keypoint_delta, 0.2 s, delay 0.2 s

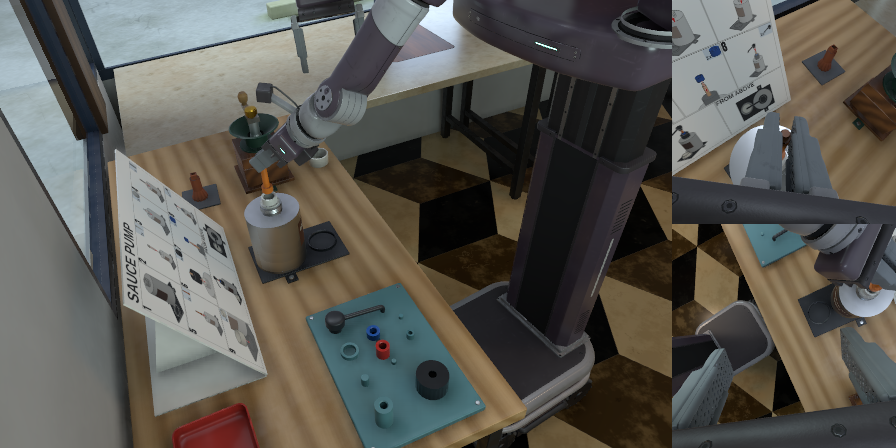R -33 366 867, 9 93 -36, -99 5 -13, 94. L -179 506 778, -70 64 32, 42 0 91, 11. Base. Camera 743, -5 65 76, 100 8 0

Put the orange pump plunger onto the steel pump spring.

R500500500 L500506499499500496503500504 B500500500
